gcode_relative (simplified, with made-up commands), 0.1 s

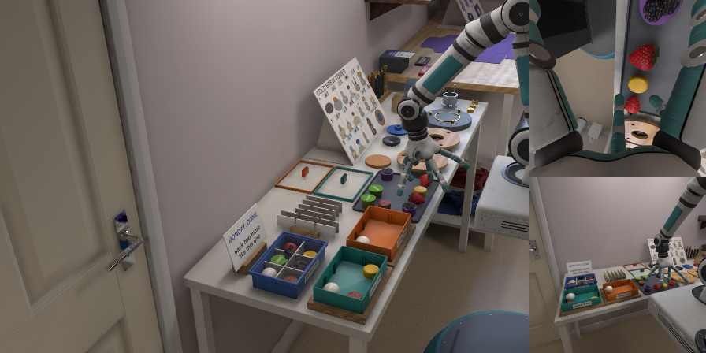R 342 -42 79, -26 -8 -96, 62 -78 -10, 124, tips 0 -119 127, 112 -36 129, 39 53 147, -12 22 156, -112 -36 129. Base. Camera -2 1631 988, 43 -77 -47, -89 -46 -6

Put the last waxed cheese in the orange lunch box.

G91 G1 X0.2 Y0.5 Z-6.6 A0.0 B0.0 C0.0 S123.3
